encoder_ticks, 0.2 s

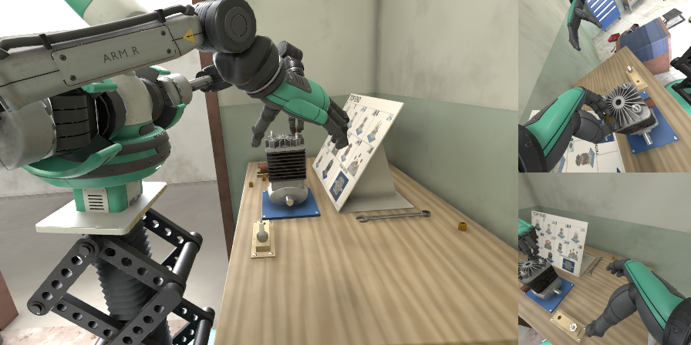R joints 88 92 -65 128 108 -53 39, 420 -205 251, -8 57 -82, 99 15 0, 96, tips 15 -17 120, 21 111 121, 4 111 122, -13 112 119, -28 109 99. L joints 114 58 -95 106 124 -67 -40, 452 128 211, 0 1 -100, -10 100 1, 12, tips 19 -33 123, 24 -59 124, 5 -61 124, -10 -43 56, -22 -42 51. Torso joints 248. Base. Camera 374 -679 347, -4 95 -30, 100 1 -9
3047,3097,1310,3507,3279,1440,2492,96,15,-17,120,21,111,121,4,111,122,-13,112,119,-28,109,99,3341,2710,964,3252,3454,1284,1593,12,19,-33,123,24,-59,124,5,-61,124,-10,-43,56,-22,-42,51,248,0,0,2048

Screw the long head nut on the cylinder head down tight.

3046,3097,1309,3507,3279,1441,2492,96,15,-17,120,21,111,121,4,111,123,-13,112,119,-28,110,99,3430,2764,887,3383,3264,1396,1997,14,19,-33,123,23,-60,123,5,-62,124,-10,-42,56,-21,-41,51,249,0,0,2048
